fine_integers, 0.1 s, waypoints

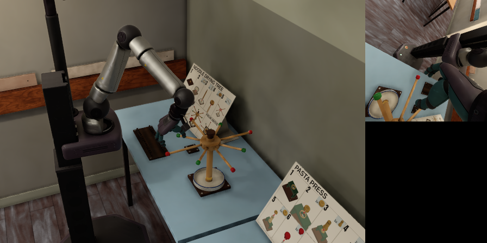R 337 -245 1088, 38 27 -88, -92 19 -34, 75, tips 15 2 124, 24 92 125, 7 91 125, -10 40 66, -21 39 59. Base. Camera -45 -1614 2115, 25 80 -55, 95 -30 0
33682,-24487,108837,-17441,20058,-600,7464,1533,193,12431,2369,9170,12549,664,9144,12533,-993,4018,6573,-2111,3894,5935,0,0,0

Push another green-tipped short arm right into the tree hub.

done
